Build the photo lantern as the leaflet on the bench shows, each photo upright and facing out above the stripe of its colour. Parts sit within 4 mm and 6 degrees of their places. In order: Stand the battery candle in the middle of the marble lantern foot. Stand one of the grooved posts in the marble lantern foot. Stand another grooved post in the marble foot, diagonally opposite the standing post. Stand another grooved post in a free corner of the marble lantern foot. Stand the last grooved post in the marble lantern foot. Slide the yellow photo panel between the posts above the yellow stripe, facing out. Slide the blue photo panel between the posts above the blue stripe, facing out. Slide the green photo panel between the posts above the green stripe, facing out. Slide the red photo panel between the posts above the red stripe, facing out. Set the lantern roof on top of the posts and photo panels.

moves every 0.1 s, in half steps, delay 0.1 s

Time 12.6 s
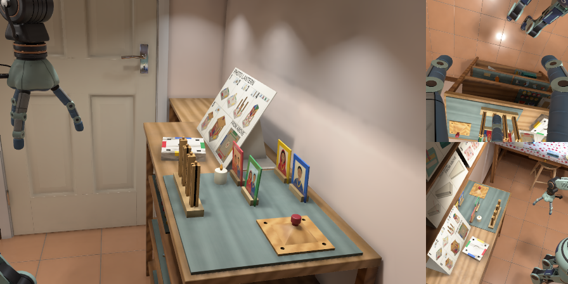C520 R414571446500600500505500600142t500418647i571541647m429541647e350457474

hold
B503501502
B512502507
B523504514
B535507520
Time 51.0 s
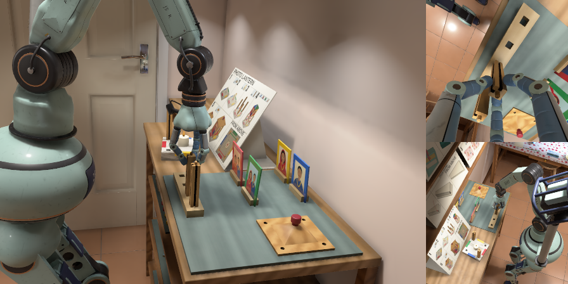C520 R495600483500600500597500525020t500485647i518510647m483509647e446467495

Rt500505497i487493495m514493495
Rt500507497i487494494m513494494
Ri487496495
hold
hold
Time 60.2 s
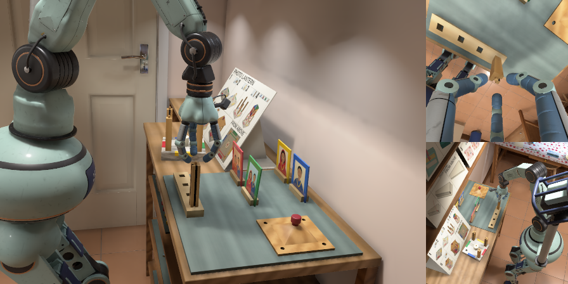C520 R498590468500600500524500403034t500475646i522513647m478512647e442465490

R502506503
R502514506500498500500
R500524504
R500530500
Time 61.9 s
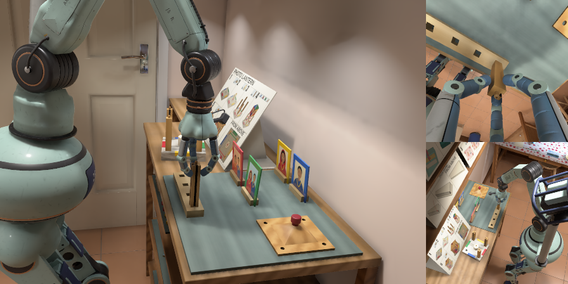C520 R498600469500600500525500403021t500482647i517509648m484508648e449469489

Rt500503499i494497498m507497497
Rt500503498i489494495m512494495
Rt500505497i485492493m515492493
Rt500506496
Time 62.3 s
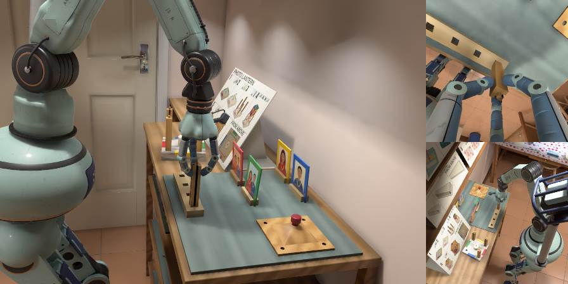C520 R498600469500600500525500403017t500485646i516508647m485507647e449469489

Ri486495494m514495494
Rt500506497i486496494
Rm514496494
hold
R500498500
R500486500
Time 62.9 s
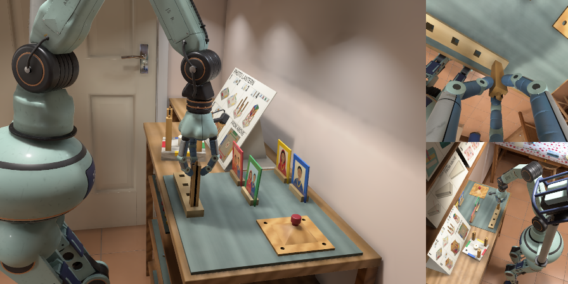C520 R498600469500600500525500403016t500485645i516507646m485507647e449469489

R500474500
R499462506
R502454515
R506452539500502500500
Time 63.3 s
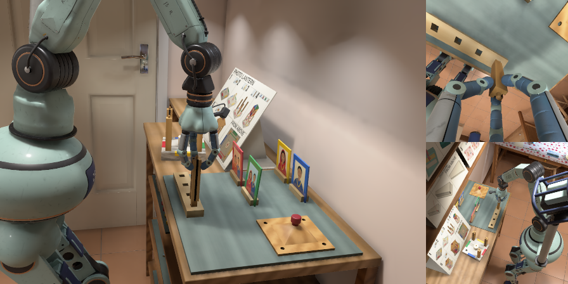C520 R498593470500600500525500403016t500485645i516507647m485507647e443465491

R509458563
R513466584501504502500
R516476596501504502500t500505498i485497494m515497494
R515484602500504500500
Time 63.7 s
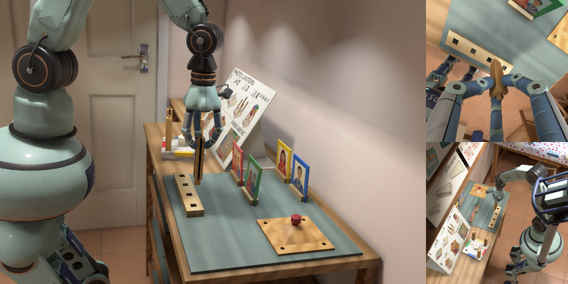C520 R500585485500600499523500403016t500486645i516508647m485507647e438463498

R514490605502504499500
R514496605502504499500
R514502605503506501500m515496493
R517506605i485496493
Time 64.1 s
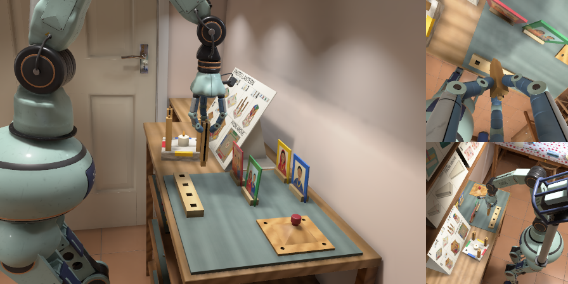C520 R504583507500600499520499402016t500486645i516509647m485508647e439464504

R516510604503504501500t500504498
R517508605502504499500
R518506604502504499500t500503499
R518502604502504499500
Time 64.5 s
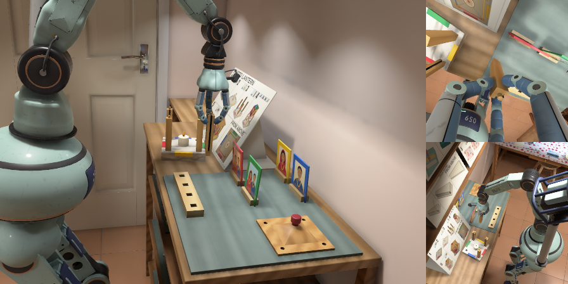C520 R507584530500600499517499401016t500486645i516509647m485508647e444467512

R516500604502506499500
R509502605
R501504603503504501500
R488508602503504501500m516497493
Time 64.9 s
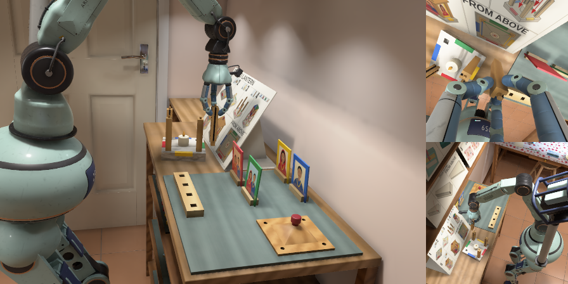C520 R510585553500600499513499401017t500486646i516508647m485508647e449472522

R476514598502504499500
R466520592502504499500
R461524584t500503499i484497493
R460522568503502501500
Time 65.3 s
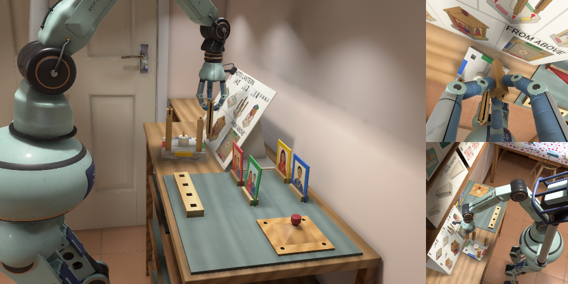C520 R504588574500600499510499401017t500486646i516508647m485508647e449476532

R465518550
R475514535500502500500
R483510522500502500500
R490504511t500502499
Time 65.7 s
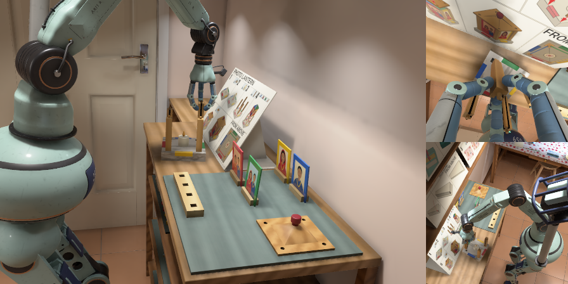C520 R498592585500600499509499400017t500486646i516509647m485508647e448478537

hold
hold
hold
R500504504496500500500
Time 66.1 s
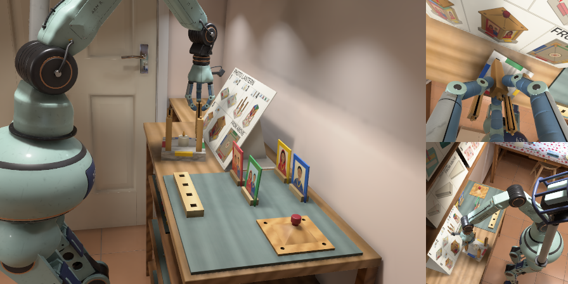C520 R497592586500600500509500400017t500486646i516509647m485508647e448478537

R503508508490500499500
R502508506493500500500
R499506503
hold
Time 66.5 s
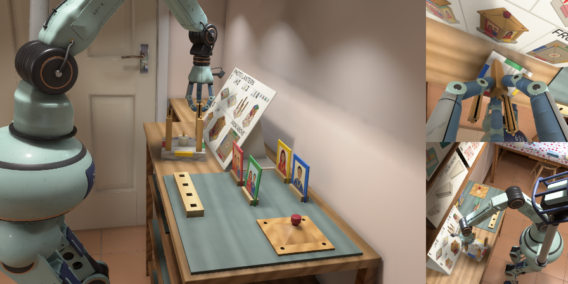C520 R497594587500600495509495400017t500486646i516509647m485508647e449480539

hold
R499500498
R499502498
R501506497
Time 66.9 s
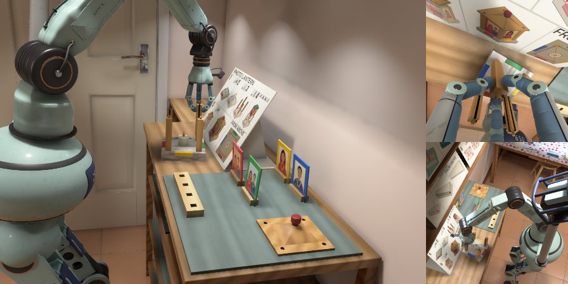C520 R497594586500600495509495400017t500486646i516509647m485508647e449480539

R502510499
R500514500
R500516500
R500516500
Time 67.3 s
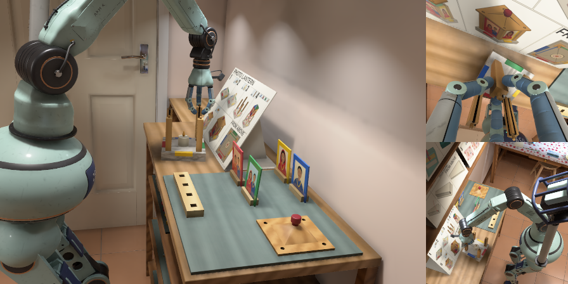C520 R497597586500600495509495400017t500486646i516509647m485508647e450481540

R500514500
R500510500
R500506500
R500504500
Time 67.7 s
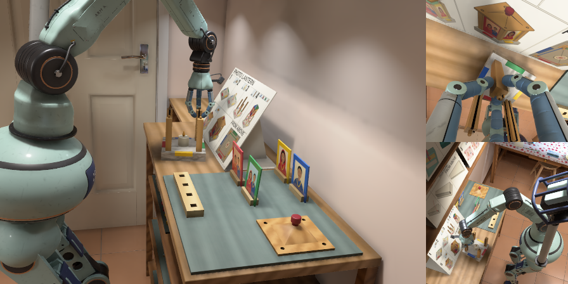C520 R497599586500600495509495400017t500486646i516509647m485508647e451482541

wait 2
Rt500501500i492498497m508498497
Rt500500501i499500500m501500500
Rt500498500i502501500m498501500
Rt500496500i503502500m497502500
Rt500491499i506504499m493505499
Rt500492500i506504499
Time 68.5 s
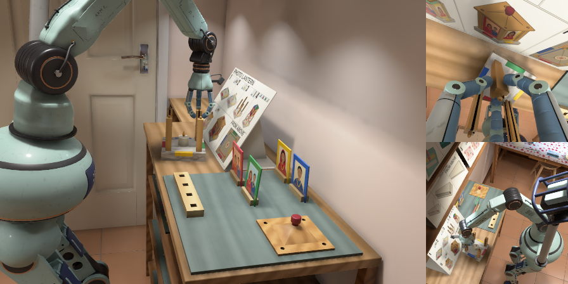C520 R497600586500600495509495400026t500481646i519510647m481510647e451482541

Ri503502500m496503500
Rm499501500
Ri499500500
Ri499500500m501500500
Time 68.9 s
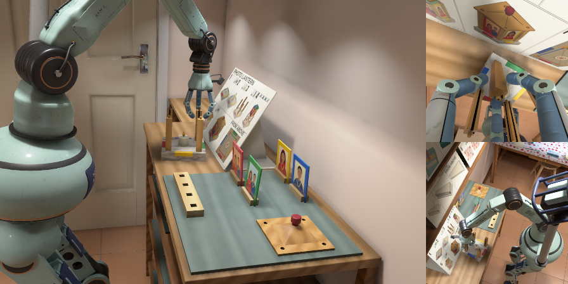C520 R497600586500600495509495400035t500476646i522513647m478513647e451482541

hold
hold
R500488500
R500472500
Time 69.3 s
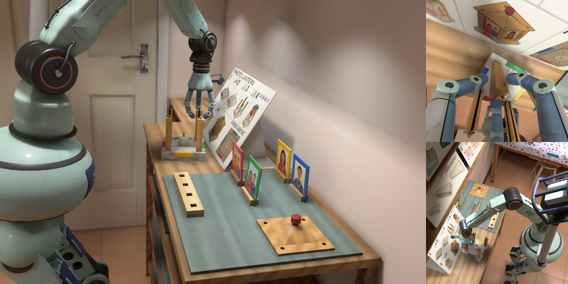C520 R497599586500600495509495400034t500476646i522513647m478513647e450482541

R501456497500498500500
R506446494
R518442479500494500500
R531444464498490501500
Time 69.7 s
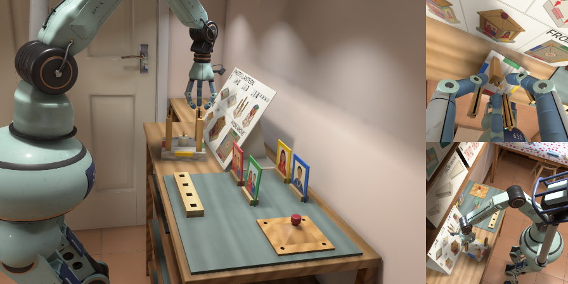C520 R499588584500600496511496401034t500476646i522513647m478513647e447477536

R549456443501486502500
R560472427501480502500i499499499m502499499
R563484420501478502500t500504499i494497498m506496498
R564492417500478500500t500499500i499500500m501499500
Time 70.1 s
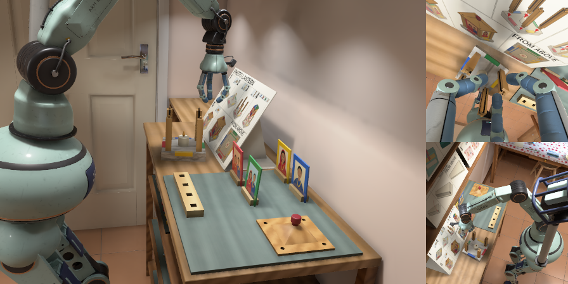C520 R511580569499600497524497403030t500476646i520512646m480511646e450475528

R563498416500478500500t500503499i496498499m504498499
R562502414500478500500t500499501i501500501m499501501
R565504416500478500500i502501501m498501501
R566504421500478500500i502501501
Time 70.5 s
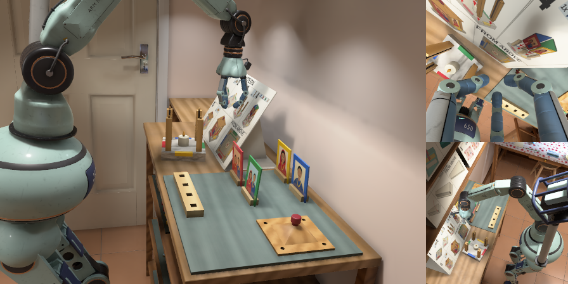C520 R525580550499600498541498409029t500477646i519511646m481511646e456476521

R571506425502480499500
R576510429502482499500
R580516436500482500500
R584524442500480500500
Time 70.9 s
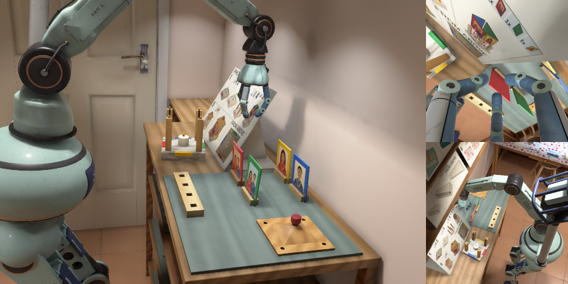C520 R541582535499600499554499416031t500476647i520512646m480511647e466483516

R583536455502480499500
R579546467501480497500
R565546480501482497500
R550542492501486497500
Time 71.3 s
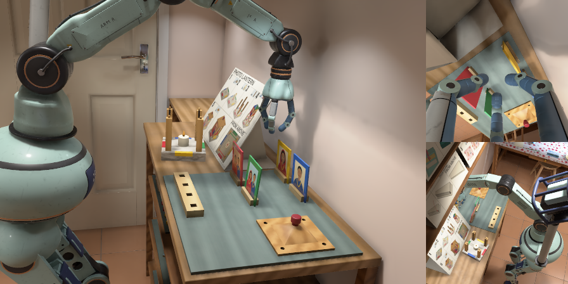C520 R558591527499600500566500425031t500476647i520512646m480511647e478498513

R535534499499490498500
R522522501500492500500
R508510502
R503504501
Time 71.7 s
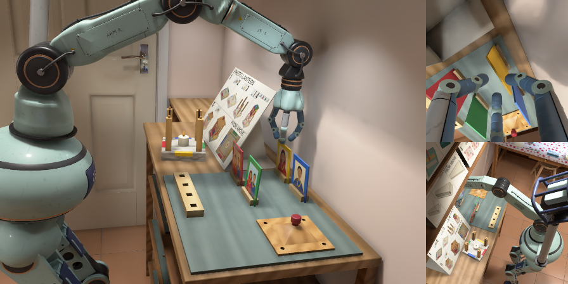C520 R563596527499600500570501429031t500476647i520512646m480511647e483506513

hold
hold
R499506503
R499514503500502500500
R501522502
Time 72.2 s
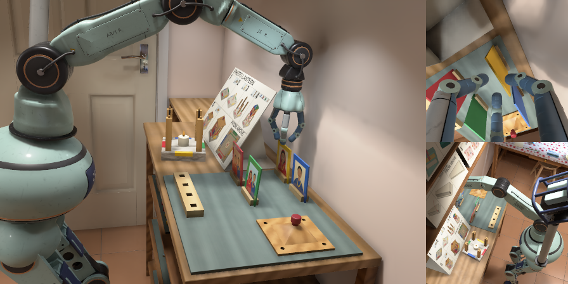C520 R563597527500600500570500428031t500476647i520512646m480511647e483506513

R501528502t500501500i499500500m501499500
R500530500t500505498i494497498m506497497
R502528499t500505500i496498500m504498500
R509520504t500503499i497498499m504498499
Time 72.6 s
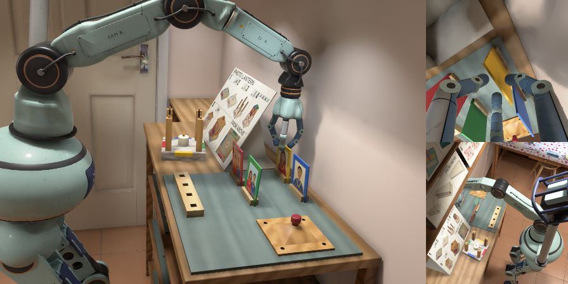C520 R563603527499600500569500428024t500479646i517510646m483510646e484510514

R517512508t500507497i491495496m510495496
R513506506t500502499i498498499m502499499
Rt500506498i493496497m507496497
Rt500497502i502501502m498501502
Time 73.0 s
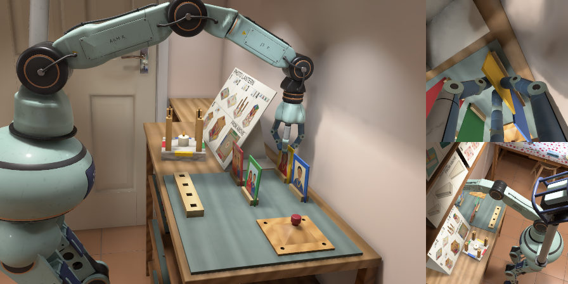C520 R566606528499600500569500428012t500484644i512507644m489507644e486513514

Rt500502500i496498499m504497499
Rt500507497i491495495m510495495
Rt500513493i484491490m516491490
Rt500510495i486492491
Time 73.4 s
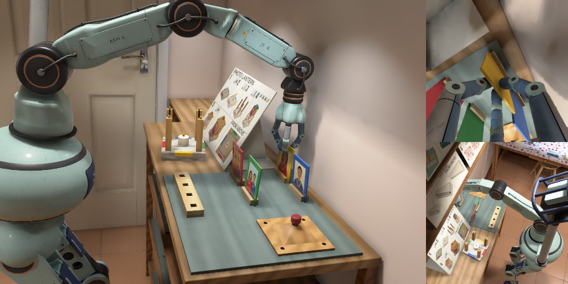C520 R566606528499600500569500428004t500489643i509505643m492503643e486513514

Rt500508496i486492491m512495493
hold
hold
R500486500i485492491m512496493
R497472499
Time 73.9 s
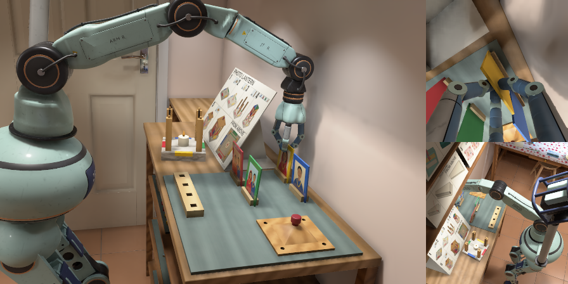C520 R566605528499600500569500428001t500490642i509505643m494501642e486513514

R494454499500496500500
R486440497500492500500
R466432495500480500500
R446432494500470500500
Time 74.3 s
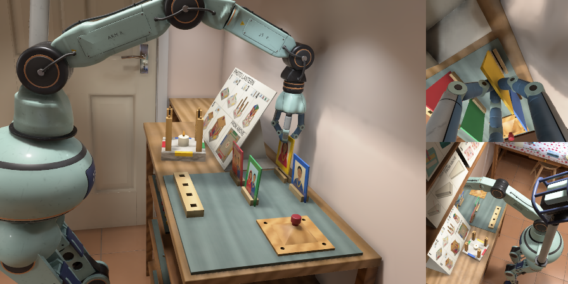C520 R564594527500600500573500432001t500490643i509505643m494501642e481503513

R437438494500466500500
R436448496498464501500
R432456500499462503500
R430462506501462502500
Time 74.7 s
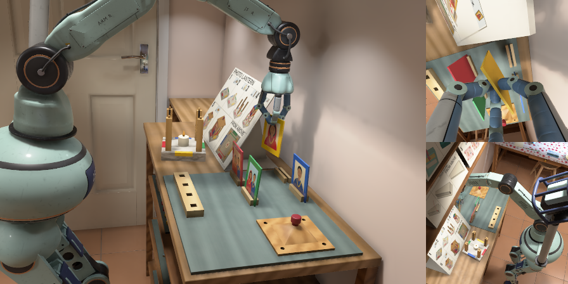C520 R550582527501600500588499453001t500490643i509505643m494501642e468486512

R429468511501462502500m513497493
R425472519499464503500
R423476527499464503500
R420476531498462501500
